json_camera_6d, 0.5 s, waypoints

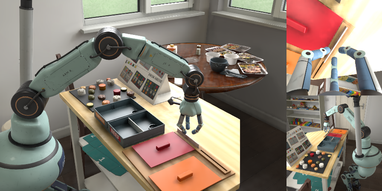R 196 147 1221, 1 89 46, 86 -24 45, 27, tips 0 -21 146, 19 11 146, -18 11 147. Base. Camera 752, 0 -89 -45
{"arm": {"position": [0.196, 0.147, 1.221], "rotation": [-0.513, -0.388, 0.765, 0.858, -0.242, 0.453], "gripper": 0.027, "thumb": [0.000, -0.021, 0.146], "index": [0.019, 0.011, 0.146], "middle": [-0.018, 0.011, 0.147]}, "base": [0.000, 0.000, 0.000]}

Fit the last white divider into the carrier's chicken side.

{"arm": {"position": [0.196, 0.178, 1.235], "rotation": [-0.508, -0.386, 0.770, 0.861, -0.238, 0.449], "gripper": 0.026, "thumb": [0.000, -0.021, 0.146], "index": [0.019, 0.011, 0.146], "middle": [-0.019, 0.011, 0.147]}, "base": [0.000, 0.000, 0.000]}
